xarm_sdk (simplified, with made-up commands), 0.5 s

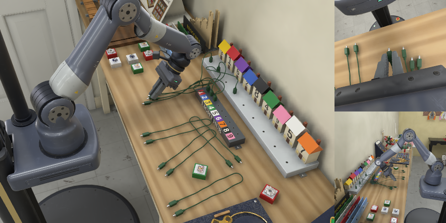R 413 91 923, -63 -5 -77, -5 100 -2, 11. Base. Camera 117 -913 1848, 24 68 -70, 94 -33 0
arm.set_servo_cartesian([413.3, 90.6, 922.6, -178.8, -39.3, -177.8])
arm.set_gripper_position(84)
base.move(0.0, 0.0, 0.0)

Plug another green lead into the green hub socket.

arm.set_servo_cartesian([450.8, 72.1, 985.5, -178.2, -18.8, -178.6])
arm.set_gripper_position(0)
